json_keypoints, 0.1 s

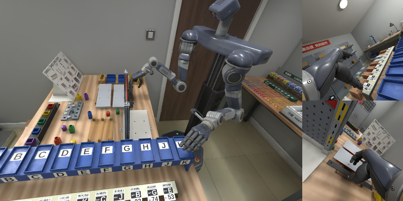R 452 -268 974, 6 0 -100, 96 -26 6, 36, tips 15 21 124, 23 73 125, 6 72 125, -10 40 66, -22 39 60. L 481 392 1071, 74 22 -63, -58 -26 -77, 96, tips 15 12 123, 21 -106 124, 4 -106 125, -13 -107 122, -28 -104 102. Base. Camera 832 649 1610, -40 -68 -61, -89 44 10
{"right": {"points": [444.8, -267.8, 1094.2, 425.0, -260.2, 972.8, 479.1, -275.0, 976.1], "thumb": [15.2, 21.3, 124.3], "index": [23.4, 72.9, 124.9], "middle": [5.9, 72.2, 125.1], "ring": [-9.7, 40.4, 66.1], "little": [-21.5, 39.0, 59.6]}, "left": {"points": [391.3, 364.9, 1146.5, 447.3, 376.4, 1026.1, 514.0, 406.9, 1116.0], "thumb": [15.1, 12.0, 123.1], "index": [21.1, -105.7, 124.2], "middle": [4.0, -106.2, 125.3], "ring": [-12.5, -106.9, 121.5], "little": [-28.1, -104.4, 102.2]}, "base": [0.0, 0.0, 0.000]}

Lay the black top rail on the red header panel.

{"right": {"points": [451.2, -307.9, 1055.9, 428.9, -300.0, 935.0, 483.0, -315.3, 937.1], "thumb": [15.3, 21.2, 124.4], "index": [23.4, 73.0, 124.9], "middle": [5.9, 72.4, 125.1], "ring": [-9.7, 40.4, 66.2], "little": [-21.3, 39.0, 59.7]}, "left": {"points": [391.2, 364.9, 1146.5, 447.3, 376.5, 1026.1, 513.9, 407.0, 1116.0]}}
